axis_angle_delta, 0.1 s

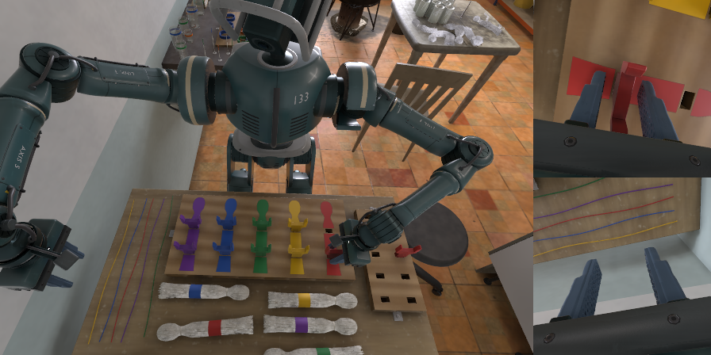R 515 -405 221, -1 0 -100, 100 0 -1, 46. L 400 184 26, 0 -33 -94, -100 -1 0, 34. Base. Camera 650 -20 771, -56 0 -83, -3 100 2

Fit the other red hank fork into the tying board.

right position: 0.0 0.0 0.0
left position: 0.0 0.3 0.1; rotation: 0.92 0.21 0.33 0.1
base: 0.0 0.0 0.0
